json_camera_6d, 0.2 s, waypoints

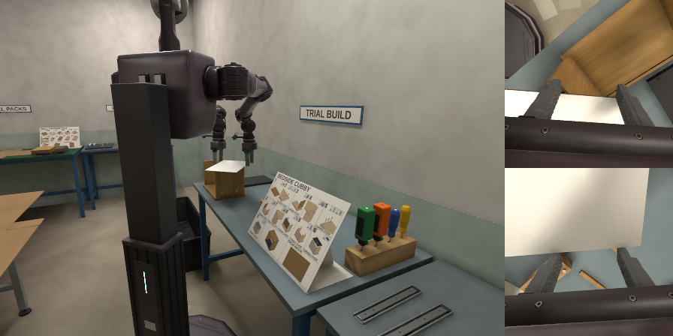R -15 -32 1476, 4 97 24, 29 -24 93, 70. L -204 -44 1532, -3 97 26, 29 -24 93, 70. Base. Camera 556, 0 -97 -24
{"right": {"position": [-0.015, -0.032, 1.476], "rotation": [-0.955, -0.035, 0.294, 0.294, -0.235, 0.927], "gripper": 0.070}, "left": {"position": [-0.204, -0.044, 1.532], "rotation": [-0.956, -0.108, 0.275, 0.293, -0.237, 0.926], "gripper": 0.070}, "base": [0.000, 0.000, 0.000]}

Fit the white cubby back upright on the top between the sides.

{"right": {"position": [-0.031, -0.028, 1.449], "rotation": [-0.976, -0.043, 0.213, 0.218, -0.239, 0.946], "gripper": 0.070}, "left": {"position": [-0.208, -0.037, 1.488], "rotation": [-0.972, -0.066, 0.224, 0.234, -0.241, 0.942], "gripper": 0.070}, "base": [0.001, 0.000, 0.000]}
